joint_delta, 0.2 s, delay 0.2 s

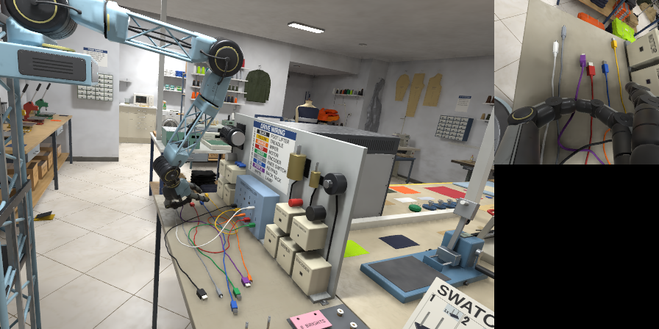R joints 6 90 13 115 -28 -50 12, 517 221 49, 38 52 -76, 91 -7 41, 0, tips 0 -12 159, 30 95 176, 0 6 160, -30 106 171. Torso joints 947. Base. Camera 230 -982 565, 43 87 -24, 90 -41 11

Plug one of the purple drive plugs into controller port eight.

R529500513473465599559500t500519487i500500500m500472478r500501499 B500500500
